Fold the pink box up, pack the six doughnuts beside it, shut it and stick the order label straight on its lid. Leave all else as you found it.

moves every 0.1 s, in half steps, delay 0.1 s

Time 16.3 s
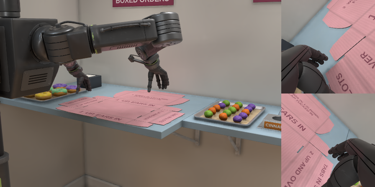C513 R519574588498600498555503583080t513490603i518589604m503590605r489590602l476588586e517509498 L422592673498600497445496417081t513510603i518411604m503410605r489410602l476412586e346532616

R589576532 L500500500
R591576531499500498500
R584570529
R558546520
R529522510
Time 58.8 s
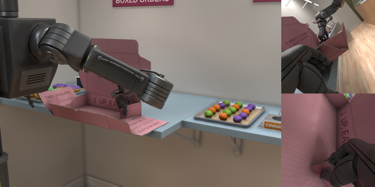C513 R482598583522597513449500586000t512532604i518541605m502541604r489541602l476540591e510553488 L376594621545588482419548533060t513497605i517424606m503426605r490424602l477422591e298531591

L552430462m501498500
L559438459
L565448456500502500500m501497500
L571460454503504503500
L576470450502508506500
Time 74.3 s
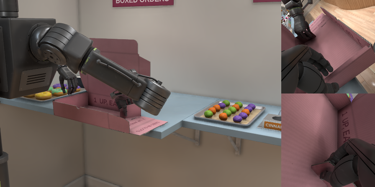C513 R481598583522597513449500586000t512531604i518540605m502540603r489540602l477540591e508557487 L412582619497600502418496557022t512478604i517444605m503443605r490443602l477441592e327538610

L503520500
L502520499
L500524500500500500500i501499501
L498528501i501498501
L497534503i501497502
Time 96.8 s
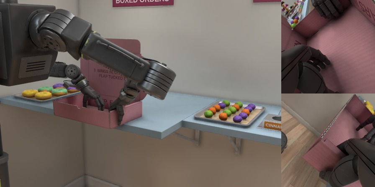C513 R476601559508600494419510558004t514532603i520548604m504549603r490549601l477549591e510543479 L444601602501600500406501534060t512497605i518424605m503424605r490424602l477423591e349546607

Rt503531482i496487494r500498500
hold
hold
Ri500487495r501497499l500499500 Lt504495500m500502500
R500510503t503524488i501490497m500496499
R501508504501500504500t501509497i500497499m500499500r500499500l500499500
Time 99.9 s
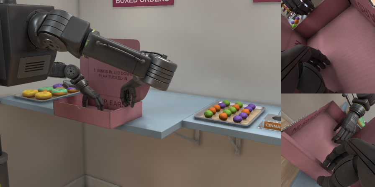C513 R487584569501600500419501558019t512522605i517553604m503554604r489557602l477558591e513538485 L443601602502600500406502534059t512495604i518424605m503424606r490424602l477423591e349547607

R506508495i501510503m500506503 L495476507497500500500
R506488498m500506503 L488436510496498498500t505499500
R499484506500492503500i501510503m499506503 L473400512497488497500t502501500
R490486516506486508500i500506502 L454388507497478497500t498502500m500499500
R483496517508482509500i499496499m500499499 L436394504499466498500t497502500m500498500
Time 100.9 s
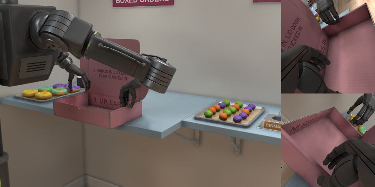C513 R486587573495600502413495549022t512522605i517557606m503557606r489557602l477558591e511541489 L427574606504600500400504505060t513496605i518424605m504424606r490424602l477423591e328534608

R497508497 L391492541498460501500
L392496543498464501500
L422498531501476502500
hold
R502500499
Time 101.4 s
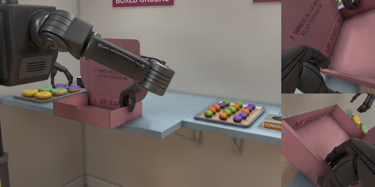C513 R485591573496600502413495549022t512522605i517557606m503557606r489557602l477558591e510542489 L405572615504600500403504476060t513496605i518424605m504424606r490424602l477423591e306523599

hold
L502500499500500500500
hold
hold
R499500496
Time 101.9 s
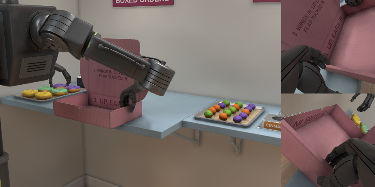C513 R486591573496600502413495549022t512522605i517557606m503557606r489557602l477558591e511542489 L404572615503600501403503475060t513496605i518424605m504424606r490424602l477423591e306523599

R499500496
hold
R499498496
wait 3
Rt500505500i500494500m501494500r500495500l500495500 Lt499506500i500494500m500494500r500494500l500495498
Lt500512499i500490500m500488500r500490500l500491496
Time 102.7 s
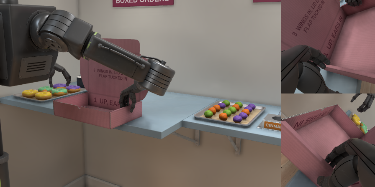C513 R486590572496600502413495549022t512522605i517557606m503557606r489557602l477558591e511542489 L404572615503600500403503475060t513496605i518424605m504424606r490424602l477423591e306523599

Rt500505500i500494500m500494500r500495500 Lt500513499i500491500m500487500r500487500l500491495
Rt500505500i500493500m500494500r500495500l500496500 Li500494499
Rt500505500i500494500m500494500r500495500l500496500 Li500496499
Rt500505500i500496500m500494500r500495500l500496500
Rt500502499i500497499m500498499r500495500l500495500
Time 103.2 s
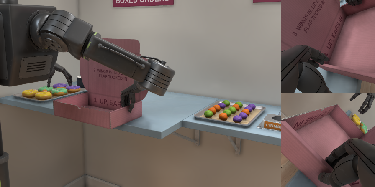C513 R486590572496600502413495549007t513528605i518549606m503548606r489548602l477551591e511542489 L404572615503600500403503475081t513510603i518412604m504410606r489410603l477415587e306523599

Rt501515494i500490496m500496497r500493500l500492500
Rt503528487i499483493m500493496
Rt505537479i498479490m501490495r501495498
Rr502493497
hold
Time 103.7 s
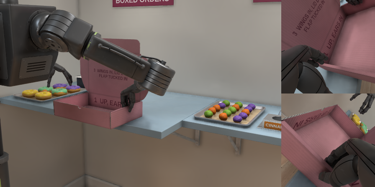C513 R486591572496600502413495549004t513530604i518547606m504546605r489544603l477544592e511542489 L404572615503600500403503475081t513510603i518411604m504410606r489410603l477415587e306523599

Rt504535480
Ri497479490
R506500511500498500500r501493497l500498499 L504498507500494500500
R516498531500494500500 L514500523500486500500e517508512
R525498552500490500500 L523500538500478500500e528512518
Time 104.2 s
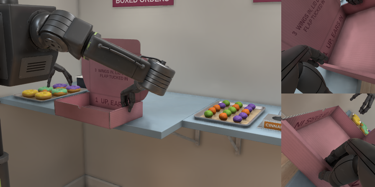C513 R486591572496600502413495549003t514530604i519547606m505546605r489544603l477543592e511542489 L405572615503600501403503475081t513510603i518411604m504410606r489410603l477415587e307523599

R530500564500488500500e490486579 L528500547500474500500
R530500564500488500500e493472586 L523500540500476500500
R531498563500488500500e492462584 L514498523
R531498563500486500500m499492496l501500500e483462589
R532498564502486499500e476462596
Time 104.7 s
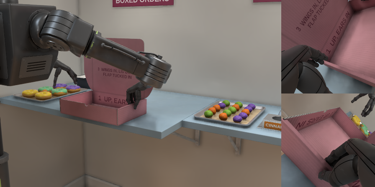C513 R492591585495600501409494541003t514530604i519547606m505545605r489543603l477542591e509539505 L409572624503600500409503460081t513510603i518411604m504410606r489410603l477414587e312526603

R528498552502490499500e474468581
R517498533e483480551 L499500498
R506498511502498499500t502535480i498478489r502493496
hold
hold
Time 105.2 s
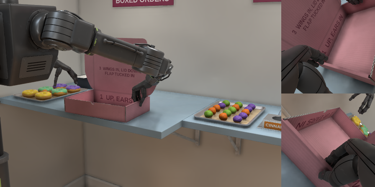C513 R497591595494600501406494534003t514530604i518547606m503545605r489543603l478543591e505533519 L409572624503600501409503459081t513510603i518411604m504410606r489410603l477414587e312526603

hold
hold
Rm501493496r500494497l499500500
L499500498
hold
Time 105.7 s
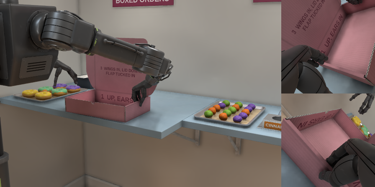C513 R497591595495600502406495534003t513530604i517547606m503545605r490543602l478543591e505533519 L410572624503600501409503459081t513510603i518411604m504410606r489410603l477413586e312526603

hold
hold
Rt502534481r502493497
hold
B505502500
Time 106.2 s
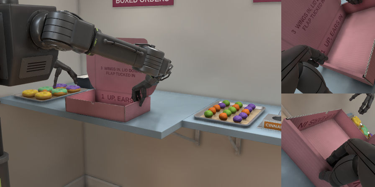C513 R497591595495600502406495534003t513530604i517547606m503546605r489543602l477543591e505533519 L409573624503600501409503459081t513510603i518411604m504410606r489410603l477413586e312526603

B515507500
B526513500
B536518500
B544521499
B550524499
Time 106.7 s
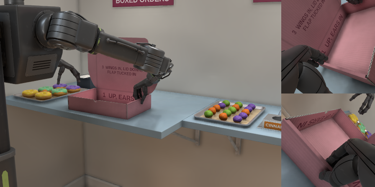C513 R499591610495600502406494534003t513530604i517547606m503546605r490543603l477543591e507533535 L412573639503600501409503459081t513510603i518411604m504410606r489410603l477413586e315526619

B553525499
B553525500
B549524500
B543521500
B535517499
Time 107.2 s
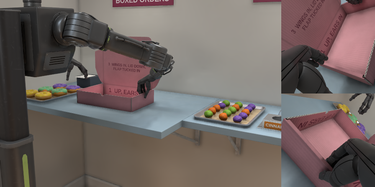C513 R503591637495600502406494534003t513530604i517547606m503545605r490543603l477543591e511533558 L416573666503600501409503460081t513510603i518411604m504410606r489410603l477413586e318526642

B526512500
Rt501534481m501494497r501492496l501499500 B514507500
hold
hold
hold
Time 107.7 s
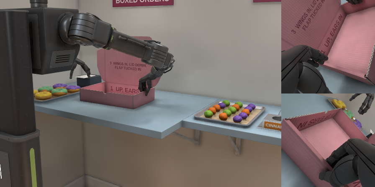C513 R504590646495600502406495534003t513530604i516547606m503546605r489543603l477542591e513533569 L417572675503600501409503460081t513510603i518411604m504410606r489410603l477413586e319526655

hold
hold
hold
hold
hold
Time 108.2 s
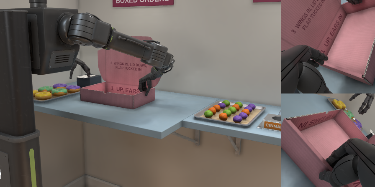C513 R504591646495600502406495534003t513530604i516547606m503546605r489542603l477542591e512533570 L417573676503600501409503460081t513510603i518411604m504410606r489410603l477413586e320526655

hold
hold
Rm501494498r502491495
hold
hold
hold
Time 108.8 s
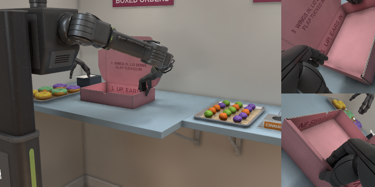C513 R504591646495600502406495534003t513530604i516547606m504546606r488542602l478542591e512533570 L417573676503600501409503460081t513510603i518411604m504410606r489410603l477413586e320526655

hold
hold
hold
hold
hold
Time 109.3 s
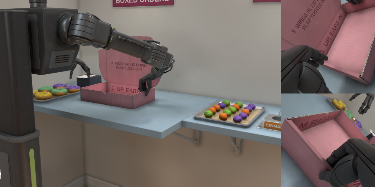C513 R504591646495600502406494534003t513530604i516547606m504546606r487542602l478542591e512533570 L417573676503600501409503460081t513510603i518411604m504410606r489410603l477413586e320526655

hold
Rt500534481r504491495
hold
hold
Rt500533482r501492495
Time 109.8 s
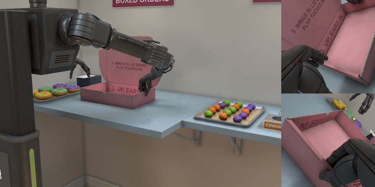C513 R504591646495600502406494534003t513530604i516547606m504546606r490542602l478542591e512533570 L417573676503600501409503460081t513510603i518411604m504410606r489410603l477413586e320526655

Lt500502500i500497499m500499499
Lt500509496i500490495m500493496r500497498l499497498
Lt498514492i500485491m500489493r500493495l499492495
Lt499517488i499485489m500483489r500485490l499489492
Lt500513489i500486488m500488491r500483488l498484486
Lt501507493i500492492m500490492l498489489
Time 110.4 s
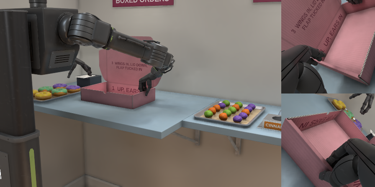C513 R504591646495600502406494534003t513530604i516547606m504546606r489542602l478542591e513533570 L417573676503600501409503460081t512524596i518398598m504399599r489403598l476408583e320526655

Lr500493494
Ll499496495
Rt499528487i500481491m500495498r502494497 L497500503500502500500t500498502i500503502m500503502r500503502l501501501
Rt499511496i500493497m500498499r501498499 L483502535500512503500t500493506i500508506m500509507r500509507l502506507
Rt500499500i500501500m500501500r500501500 L465506576500524503500t500488509i500512509m500512509r500511509l502509509
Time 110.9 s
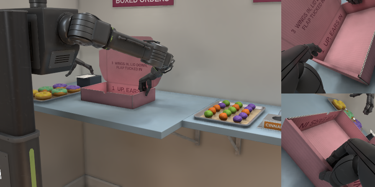C513 R504591646495600502406494534004t513530604i517547606m504546606r489542602l478542591e512533570 L417573676503600501408503460081t513530590i518392591m503391592r489391589l475397572e320526655

Rt500499500r499501500l500502500e501490504 L450512609500532503500i500511508m500511508r500510508l501508508
R499496498t500499500i500502500m500502500r499502500l500503500 L445518621501534502500i500505503m500505503r500505503l500504504
R500490497t500499500i500502500m500503500r500502500l500503500 L445526618501530502500t500496502i500503502m500503502r500503502l500502502
R500482497t500496499i499506499m500506499r500506500l500505500 L450532612501528502500t500501500i500502501
R502456496t499491499i500509499m500510499r500512500l499515500e512468498 L454538601501520502500t500496501i500509504m500505502r500501501
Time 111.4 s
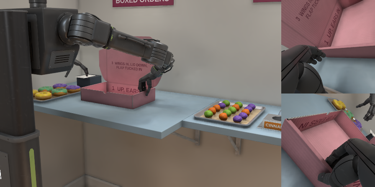C513 R504590646495600502406495534010t513527605i516550606m504549606r489545602l478545591e513531570 L406577699501600499402501481081t513518599i518403600m504403601r489402598l476405581e322526656

R503430495t499488500i501512500m500513500r500514500l500515501e518452493 L458544590501514502500t500504498i500501500m500501500
R508420491501504502500t500492500i501509500r501511500l500513501 L463552578503508503500t500498501i500499500
R513428487501508502500r501508500l500509500 L470556564t500488504i500504502m500502501
R526440478501518504500i501501500m499502500 L481544539t499500500i500498500m500499500
R539448472502526506500r500503500 L491524518t500502499i500498499
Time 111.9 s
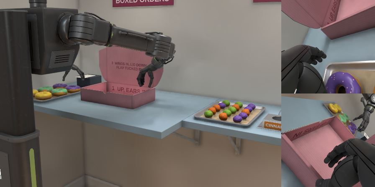C513 R505578645495600503407494536033t513516604i517563606m504562605r489560602l477562592e517524567 L399586717501600499401500490081t513515601i518406601m504405602r489403599l476406581e330531659

R550456463504536507500 L497506503503500500500
R556462458506542508500 L500498497
R561470457506544508500
R561478457506546508500
R559486459505546509500
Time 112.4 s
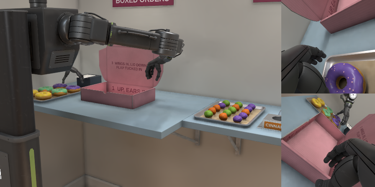C513 R516568639492599508420489558034t513516604i518563606m503563605r489563602l477565592e523521552 L398589720500600500400500490081t513517600i518404601m504404602r489403599l476406581e332532660

R558490460505544509500
R541494468505532506500
R522496482
hold
hold
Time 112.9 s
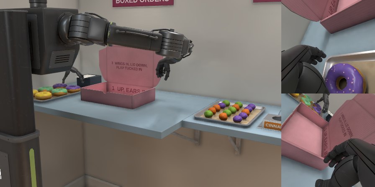C513 R526566632490598514439483578034t513516604i518563606m503563605r489563602l477565592e525520539 L398589719500600500400500490081t513517600i518404600m504404602r489403599l476406581e333533660

hold
L497512500
L496526501
L494538499
L497540500
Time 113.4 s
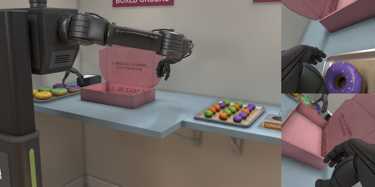C513 R526566632490598514440483578034t513516604i518563606m503563605r489563602l477565592e525520539 L397592720500600500400500490081t513517600i518404600m504404602r489403599l476406581e334534660

L499540498
L499538498
L497528497
hold
hold
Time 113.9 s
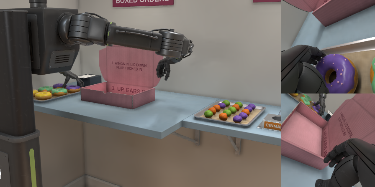C513 R526566632490598514440483578034t513516604i518563606m503563605r489563602l477565592e525520539 L397600720500600500400500490081t513517600i518404600m504404602r489403599l476406581e336537659

hold
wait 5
Lt500495503i500505503m500505503r500506503l500509506
Lt500489505i500511505m500511504r500512503l500513508
Li500512504m500512503r500513503l500512507
Lt500488502i500511502m500511501r500510501
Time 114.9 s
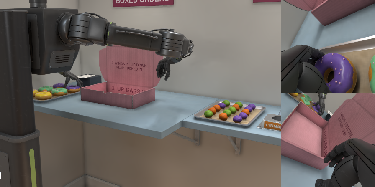C513 R526566632490598514440483578034t513516604i518563606m503563605r489563602l477565592e525520539 L397600720500600500400500490081t513511603i518411604m504411605r490412601l476415588e336537659

Lt500490501i500508501m500510500r500506500l500501501
L499498498i500508501m500505500r500505500l500502501
Li500507501m500505500r500505500l500503501
Lt500495501i500504501m500501500r500506500l501505502
Lt500493501i500504501m500501500r500505500l500504502
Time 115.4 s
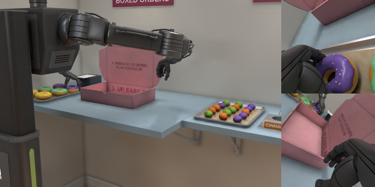C513 R526566632490598514440483578034t513516604i518563606m503563605r489563602l477565592e525520539 L397600720500600500400500490071t513504604i518419605m504422605r490422602l477421590e336537659

Ll500503501
L499488496
L499470496
L499446496
L501422494
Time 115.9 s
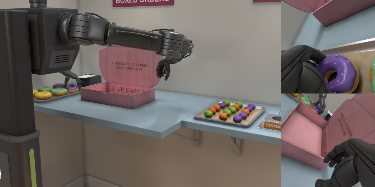C513 R526566632490598514440483578034t513516604i518563606m503563605r489563602l477565592e525520539 L397596720500600500400500490069t512502604i518419605m504421605r490425602l477425592e334536659

L513416481e475460505
L532422458
L553438432
L571450413
L580462402
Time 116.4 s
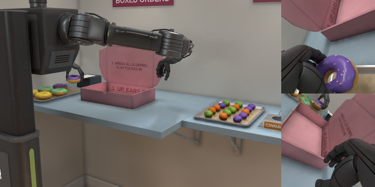C513 R526566632489598514440483578034t513516604i518563606m503563605r489563602l477565592e525520539 L403582712500600501401500490069t512502604i518419605m504421605r490425602l477425592e329529659

L587470399
L592480401499502498500
L594488404
L595496405
L596498410
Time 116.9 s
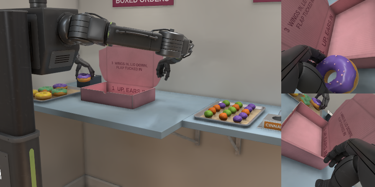C513 R526566632490598514440483578034t513516604i518563606m503563605r489563602l477565592e525520539 L422577691500600501400500491069t512502604i518419605m504421605r490425602l477425592e330529660

L598498411500502500500e565518519
L598498411
L599498413
L600498414499502498500
L602500416499504498500
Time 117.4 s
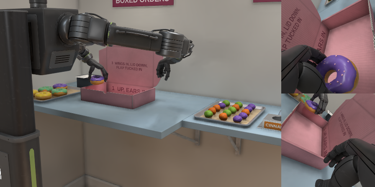C513 R526566632490598514440483578034t513516604i518563606m503563605r489563602l477565592e525521539 L446577670499600500400499492069t512502604i518419605m504421605r490425602l477425592e348535664

L604500416
L606502417
L607502419502502499500
L608502421502504499500
L611502421e619508474
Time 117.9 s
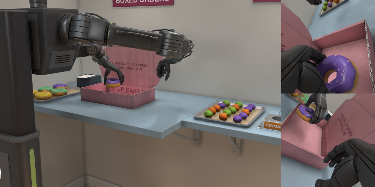C513 R527566632490598514440483578034t513516604i518563606m503563605r489563602l477565592e525520539 L467578654499600500400499494069t512502604i518419605m504421605r490425602l477425592e367540663

L591502437
L555500462
L518500485
hold
hold
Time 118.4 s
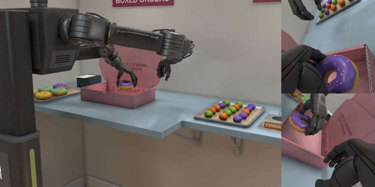C513 R527566632489598514440482578034t513516604i518563606m503563605r489563602l477565592e525520539 L481579644500600501400500495069t512502604i518419605m504421605r490425602l477425592e384541658

hold
hold
hold
L497500500
L496500501
hold
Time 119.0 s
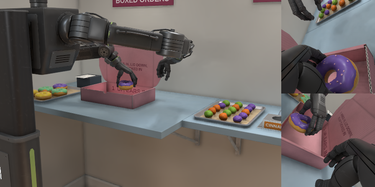C513 R527566632489598514440482578034t513516604i518563606m503563605r489563602l477565592e525520539 L481579644500600501400500495069t512502604i518419605m504421605r490425602l477425592e384541658

hold
L497498500
hold
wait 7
L499526498500502500500
L500552497
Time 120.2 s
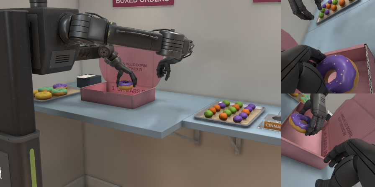C513 R527566632489598514440482578034t513516604i518563606m503563605r489563602l477565592e525520539 L481580645500600501400500495069t512502604i518419605m504421605r490425602l477425592e384541658

L501574492
L501576489
L500574490
L498564494
L497548497
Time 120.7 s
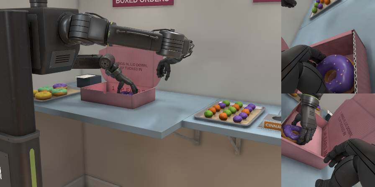C513 R527566632489598514440482578034t513516604i518563606m503563605r489563602l477565592e525520539 L482596643500600500400500496069t512502604i518419605m504421605r490425602l477425592e384548654

L497534497
hold
L497506500
hold
hold
hold
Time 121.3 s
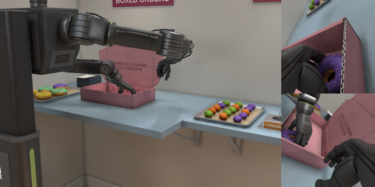C513 R527566632489598514440482578034t513516604i518563606m503563605r489563602l477565592e525520539 L482600643500600500400500496069t512502604i518419605m504422605r490425602l477425592e384550653

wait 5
Lt500501500i500498499m500496499r500495500l500494498
Lt500510498i500490497m500487498r500486499l500489495
Lt500514496i500486496m500483497r500481497l500483490
Lt500512496i500489496m500487497r500484496
Lt500509496i500493497r500491497l499490493
Lt500503498i500498499r500496499
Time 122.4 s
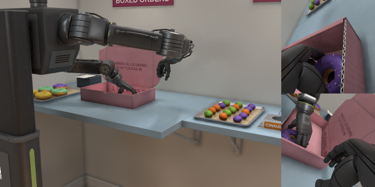C513 R527566632489598514440482578034t513516604i518563606m503563605r489563602l477565592e525520539 L482600643500600501400500496081t512517600i518405601m504405602r489406599l477410584e384550653

Lt500499500
hold
Li500501500
Ll499497498
hold
L497494500
L497484500l500500499
